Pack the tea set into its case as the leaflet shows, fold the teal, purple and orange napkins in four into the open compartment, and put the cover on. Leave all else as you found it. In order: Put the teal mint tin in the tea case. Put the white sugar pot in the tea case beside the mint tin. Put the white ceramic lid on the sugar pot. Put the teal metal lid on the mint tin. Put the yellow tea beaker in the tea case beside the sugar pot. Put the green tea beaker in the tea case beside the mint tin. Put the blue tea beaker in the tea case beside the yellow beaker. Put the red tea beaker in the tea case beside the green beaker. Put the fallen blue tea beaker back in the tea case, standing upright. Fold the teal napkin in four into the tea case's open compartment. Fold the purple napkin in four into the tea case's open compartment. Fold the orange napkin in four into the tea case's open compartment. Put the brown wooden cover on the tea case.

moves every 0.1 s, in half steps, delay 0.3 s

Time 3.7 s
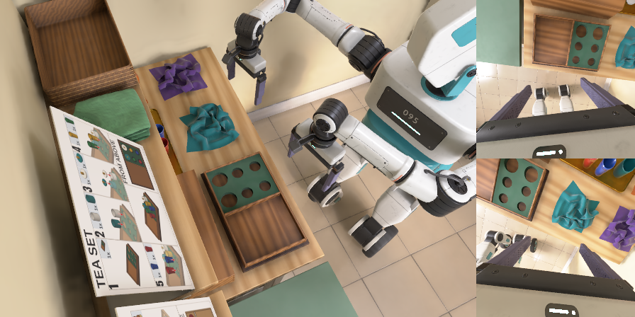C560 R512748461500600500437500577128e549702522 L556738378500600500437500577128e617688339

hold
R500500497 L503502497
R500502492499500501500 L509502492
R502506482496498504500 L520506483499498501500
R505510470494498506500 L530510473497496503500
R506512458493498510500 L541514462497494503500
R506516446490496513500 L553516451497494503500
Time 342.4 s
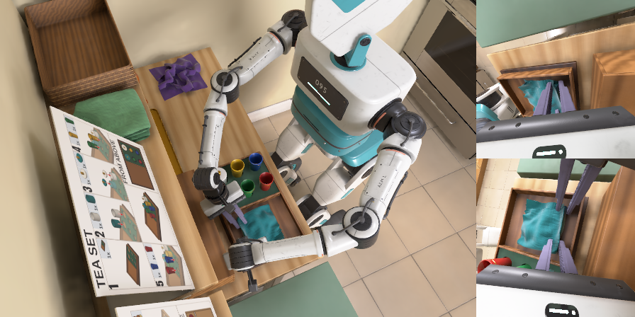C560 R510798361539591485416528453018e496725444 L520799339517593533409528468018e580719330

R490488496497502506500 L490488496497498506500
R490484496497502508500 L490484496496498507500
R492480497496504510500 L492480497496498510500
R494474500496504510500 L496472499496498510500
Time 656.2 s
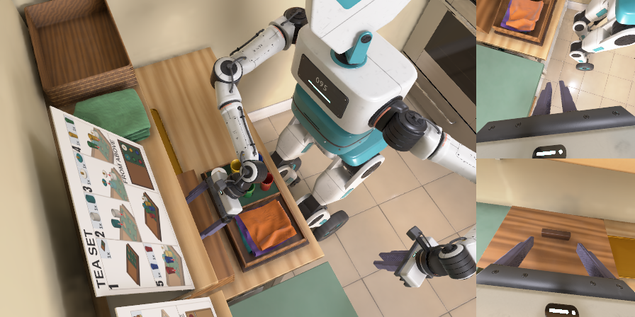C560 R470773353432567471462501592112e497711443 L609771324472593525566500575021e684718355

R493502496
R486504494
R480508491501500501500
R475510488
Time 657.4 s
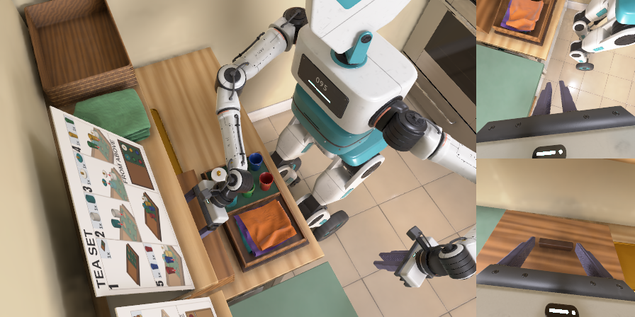C560 R460778348431567472462500593105e499715440 L609771323472593524566500575021e684718355

R496504499
R499502499
hold
hold
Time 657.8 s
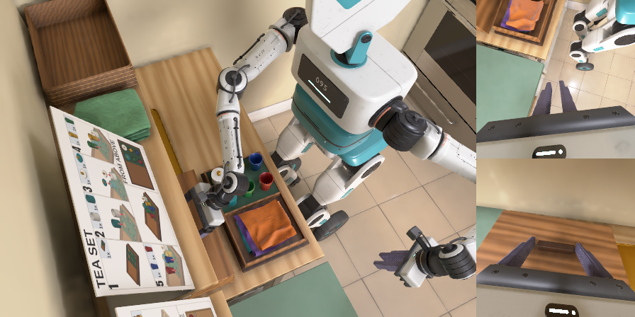C560 R457780348431567472462500593105e501717440 L609771323472593525566500575021e684718355

hold
R500500500500502500500
hold
R500500500
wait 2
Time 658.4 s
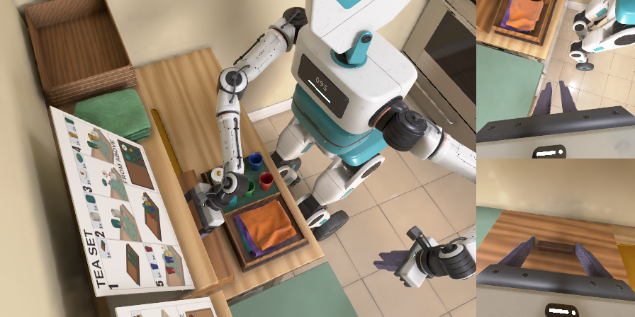C560 R457780347431567472463500593105e501717439 L609771323472593525566500575021e684718355

R500500500501500501460
R500500500501500501460
R500500500500500500460
hold
hold
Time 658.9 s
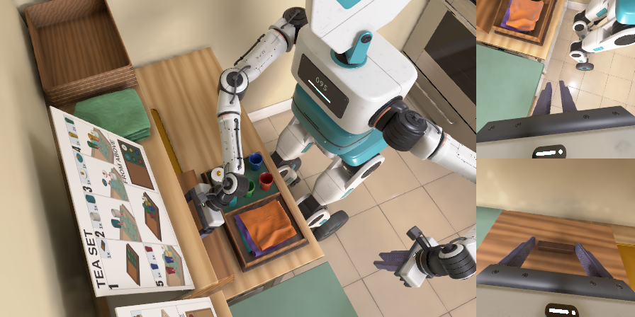C560 R457780347431567473463499593105e501717439 L609771323472593525566500575021e684718355

hold
R500500500500500500460
R501500499500500500490
R501500499500500500490
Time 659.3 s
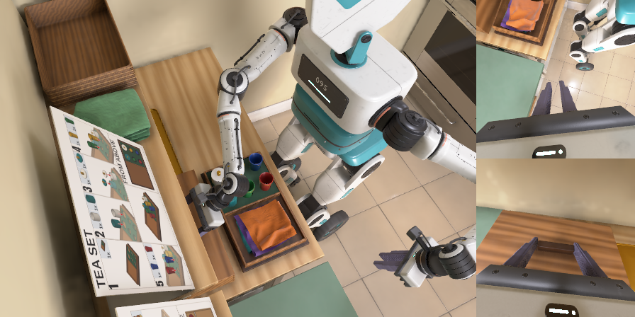C560 R457780348431567473463499593090e501717439 L609771323472593525566500575021e684718355

R501500499500500500490
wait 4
R500500500
hold
hold
R500498500
R500496500
R500492500
R501488501e497484503 L500500500
R501482501
R501478501499500501500
R504476501
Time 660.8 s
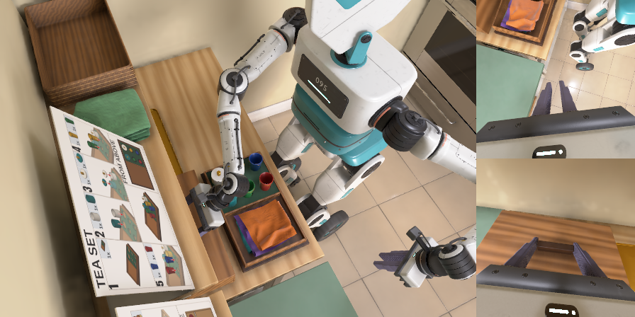C560 R457780347431567473463499593090e501717439 L609771323472593525566500575021e684718355

R506474503
R506474503
R506474503
R506478503
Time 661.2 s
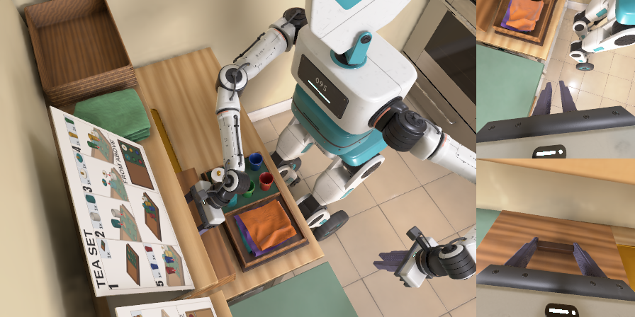C560 R458776348431567473463500593090e500714439 L609771323472593525566500575021e684718355

R504480501
R503486500
R503490500
R501494501
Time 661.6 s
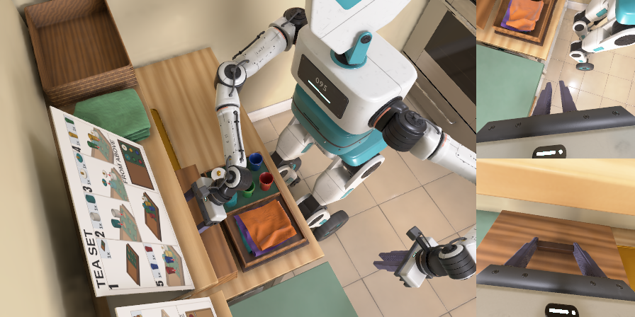C560 R459771348431567473463500593090e499712440 L609771323472593525566500575021e684718355

R501494501
hold
hold
hold
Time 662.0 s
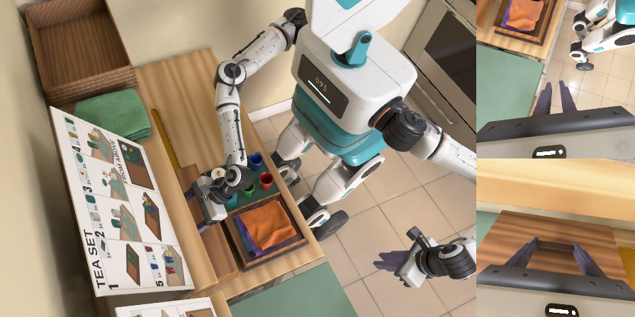C560 R459770348431567473463500593090e499711440 L609771323472593525566500575021e684718355

R503492500
R504488501
R507482501
R508478506
R511474506
R511470506
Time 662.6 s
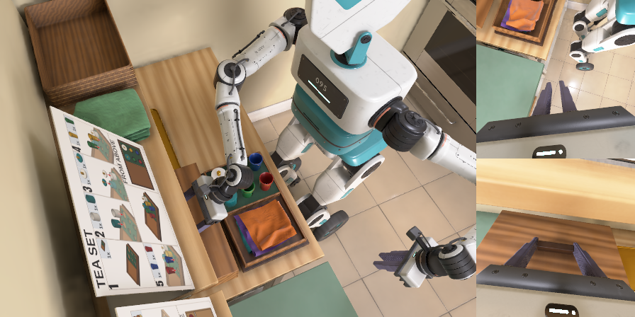C560 R460769348431567473463500593090e499710441 L609771323472593525566500575021e684718355

R514468506
R515466507
R515466507e499474504
R515466507
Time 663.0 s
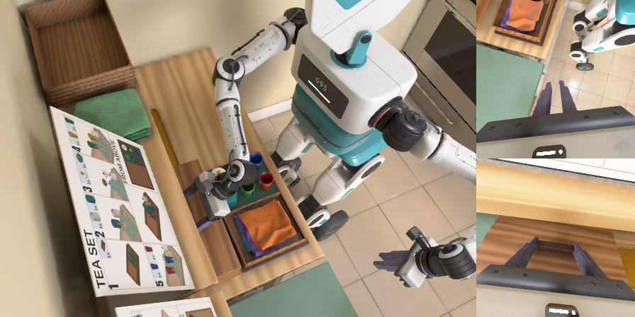C560 R462764350431567473463500593090e498707442 L609771323472593525566500575021e684718355

R520470512
R524472513
R530478513
R537482514499498501500
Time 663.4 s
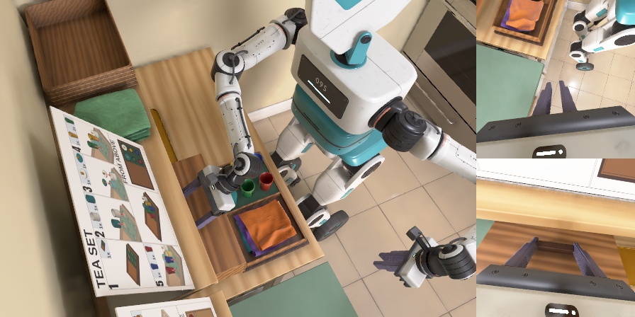C560 R465757351431567473463500593090e497703443 L609771323472593525566500575021e684718355

R542486520
R546490524
R549494525e501486501
R555496525e504486499
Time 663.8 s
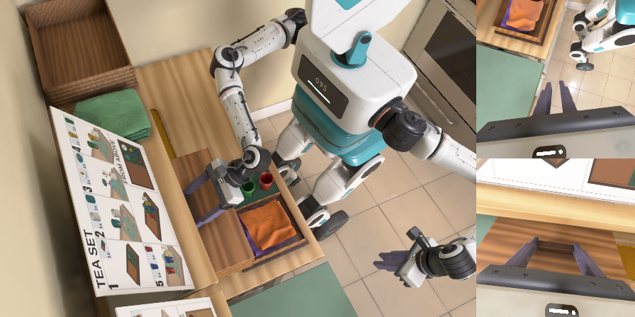C560 R471753354431567472463500593090e496700444 L609771323472593525566500575021e684718355

R556496526501498501500e503490500
R558498527e503492500
R555498527500498500500e503490500
R556498526
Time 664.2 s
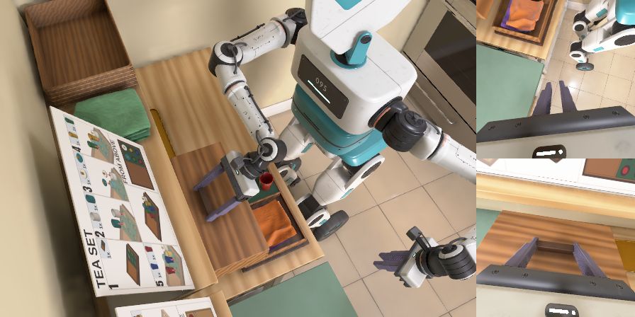C560 R482752359431566472463500593090e496697445 L609771323472593525566500575021e684718355

R558496527
R558498527
R556498526
R555498525500498500500e514492489
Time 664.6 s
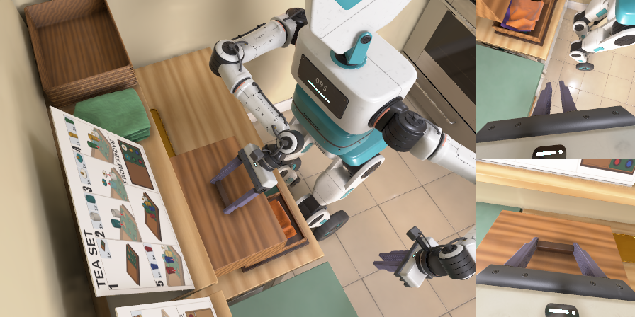C560 R494752365431566471461500592090e497696445 L609771323472593525566500575021e684718355

R552500525e517482489
R545502523e521470490
R541506519e526466489
R532508516e520476492
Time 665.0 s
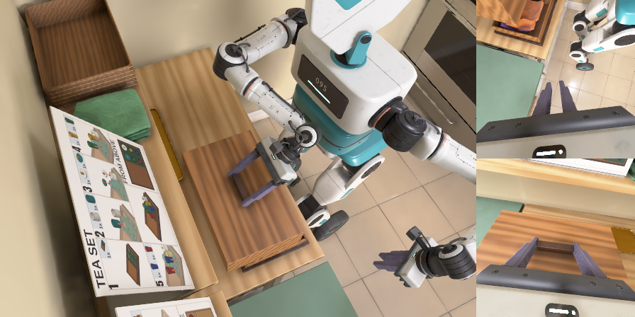C560 R506752371431566471461500592090e500695442 L609771323472593525566500575021e684718355

R524512513e517484492
R515516507
R511520506
R506522503
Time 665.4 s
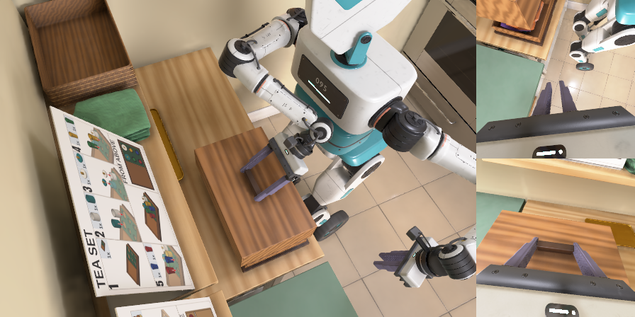C560 R515754375431566470461500592090e504690440 L609771323472593525566500575021e684718355

R501522501
R501524501
R503524500
R501522501
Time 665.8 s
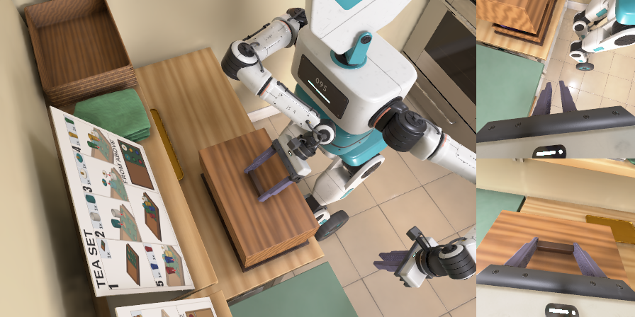C560 R517758376431566471460500592090e506691438 L609771323472593525566500575021e684718355

R500520500
R500516500
R500512500
R501506501
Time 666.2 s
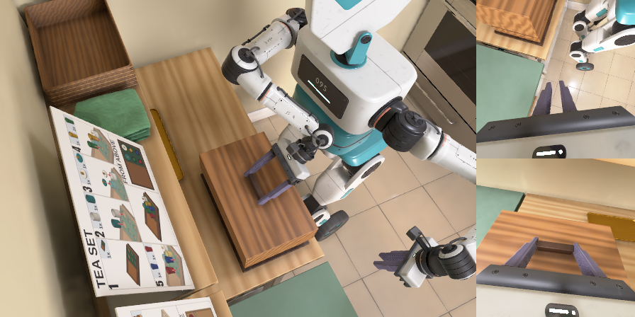C560 R517764376431566471461500592090e506694437 L609771323472593525566500575021e684718355

R501502501
hold
hold
hold
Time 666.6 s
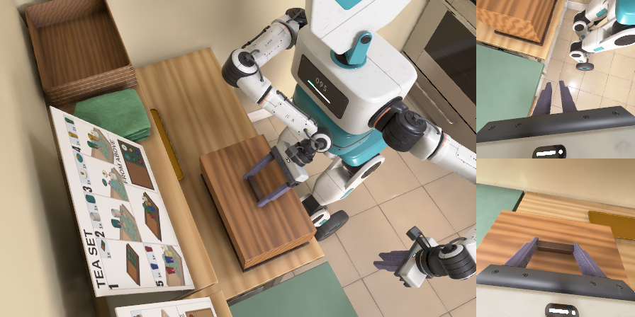C560 R517767376431566471461500592090e506696436 L609771323472593525566500575021e684718355

hold
R500500500
R500502500500498500500
R500504500
R500504503
R500506503
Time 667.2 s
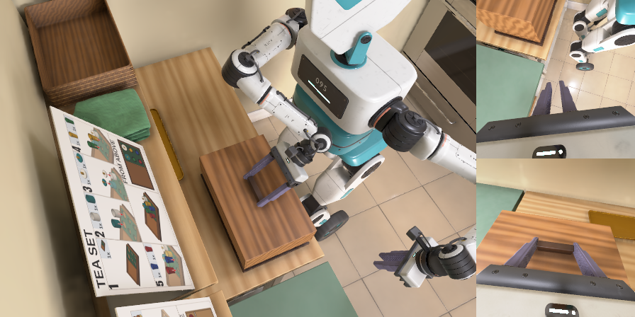C560 R517768376431567470460500592090e506696436 L609771323472593525566500575021e684718355

R501508501
R500508500e501500499
R500508500e501500499
R501506501e501500499
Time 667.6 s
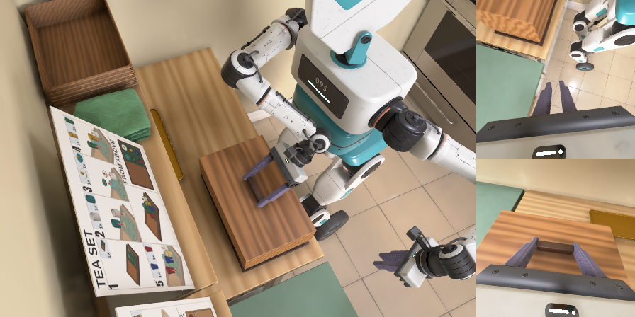C560 R517770376432567470460500591090e506697437 L609771323472593525566500575021e684718355

R503508500e503502497
R501508501
R500508500
R503508500
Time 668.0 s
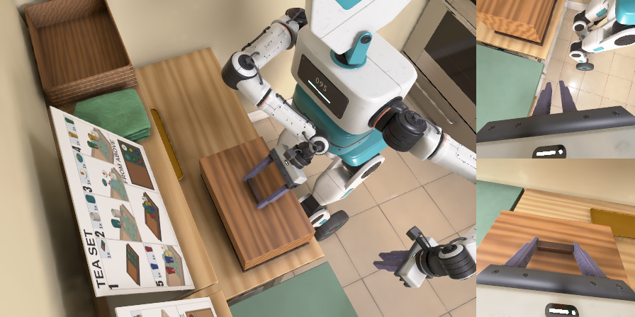C560 R517772376432567470460500592090e506698436 L609771323472593525566500575021e684718355

R503508500
R501508501
R500508500
R500508500
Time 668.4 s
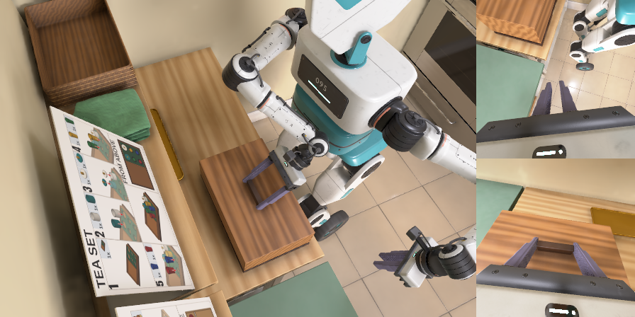C560 R517775376432567470460500592090e507699436 L609771323472593525566500575021e684718355

R501508501
R501508501
R500498500
R501498501
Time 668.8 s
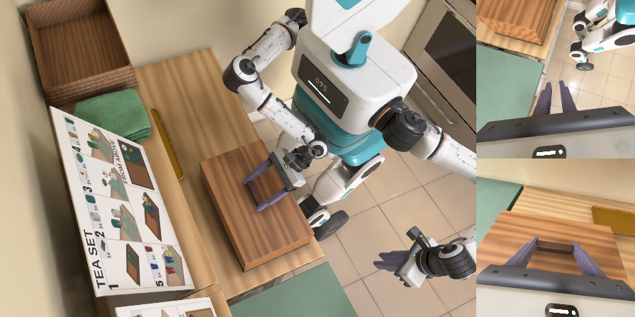C560 R517777376432567470460499591090e507701435 L609771323472593525566500575021e684718355

hold
hold
hold
hold
hold
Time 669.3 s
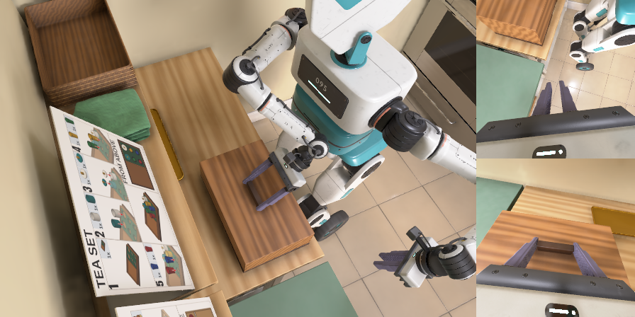C560 R517777376432566470460500591090e507701435 L609771323472593525566500575021e684718355

R500500500
R500502500
R500504500
hold
R500506500
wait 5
R500508500500500500522
R500506500
R500504500
R500502500
hold
hold
hold
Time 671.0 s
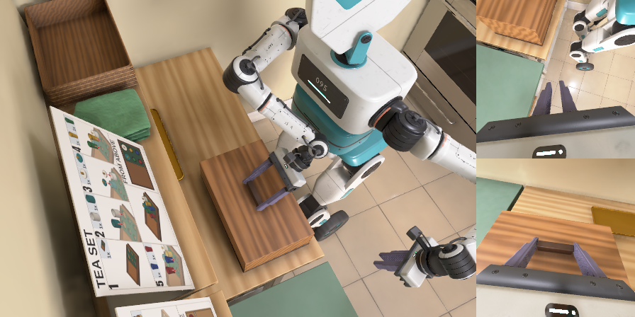C560 R517777376432566470459500591099e507701435 L609771323472593525566500575021e684718355

R500496500 L500500500500500500521
R501492501 L500500500500500500540
R501484501 L500500500500500500540
R503478503 L500500500500500500540
R504470501 L500500500500500500540
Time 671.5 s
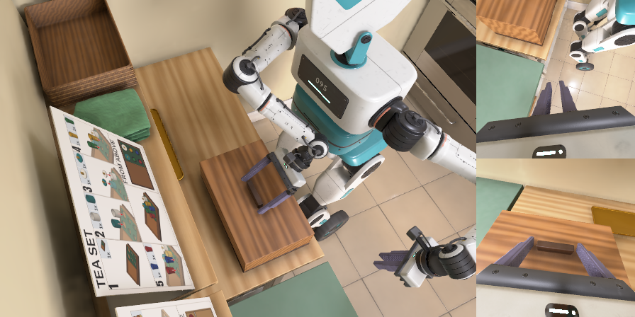C560 R517777376432566470460500591112e507701435 L609771323472593525566500575021e684718355

R506464503 L500500500500500500531
R500464508501496499500
R496468516501492496500
R488472525503488494500e464472538
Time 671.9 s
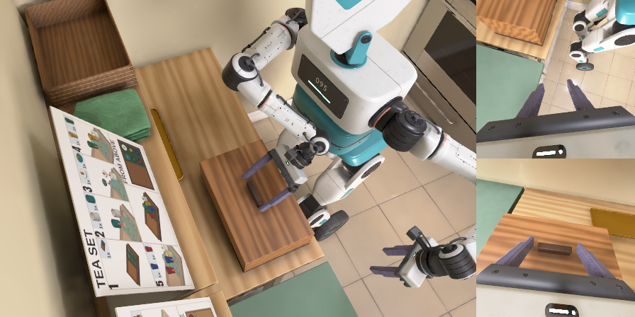C560 R518772377432566470459500591112e506698436 L609771323472593525566500575068e684718355

R481478535507484493500e459468549
R474482545509480492500
R468486551509476489500
R467488555509472489500
